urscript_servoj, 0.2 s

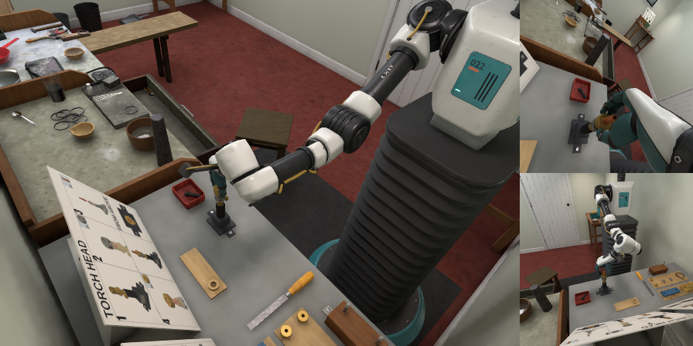R joints 50 -3 45 -38 -108 107, 564 -303 159, 0 0 -100, -37 -93 0, 27, tips 14 25 124, 24 67 125, 7 68 125, -10 42 56, -22 41 51. Torso joints 435. Base. Camera 888 204 828, -47 -52 -71, -78 63 6
servoj([0.8782, -0.0569, 0.7792, -0.6565, -1.8811, 1.8616])
rq_move(183)
set_thumb([0.014, 0.025, 0.124])
set_index([0.024, 0.067, 0.125])
set_middle([0.007, 0.068, 0.125])
set_ring([-0.010, 0.042, 0.056])
set_little([-0.022, 0.041, 0.051])
set_torso([0.435])
set_base([0.000, 0.000, 0.0000])

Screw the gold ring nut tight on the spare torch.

servoj([1.0311, -0.0412, 0.5019, -0.5433, -1.9189, 2.1563])
rq_move(222)
set_thumb([0.018, 0.041, 0.120])
set_index([0.023, 0.060, 0.124])
set_middle([0.006, 0.060, 0.122])
set_ring([-0.011, 0.042, 0.056])
set_little([-0.021, 0.041, 0.051])
set_base([0.000, 0.000, 0.0003])
